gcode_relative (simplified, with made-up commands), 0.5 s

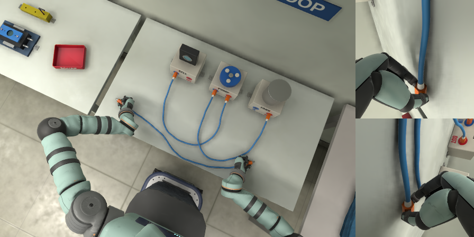R 438 -238 15, 35 -67 -66, 82 55 -13, 2, tips 13 29 104, 16 51 106, 5 37 60. L 455 412 12, 4 76 -65, -98 16 14, 3, tips 13 -28 104, 13 -51 105, 6 -36 60. Base. Camera 287 47 1214, 17 7 -98, 41 -91 0

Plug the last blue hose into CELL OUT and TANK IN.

T1 G91 G1 X2.3 Y0.7 Z31.4 A-0.3 B0.3 C2.3 S0.0
T1 M100 (thumb) 0.1 -3.1 2.5
T1 M100 (index) -1.2 2.2 1.1
T1 M100 (middle) 0.0 0.1 -4.4
T2 G91 G1 X3.6 Y-3.7 Z43.6 A0.0 B0.0 C-4.2 S0.0
T2 M100 (thumb) -0.5 9.5 4.5
T2 M100 (index) -0.9 -9.4 5.8
T2 M100 (middle) 0.1 -0.2 -3.8
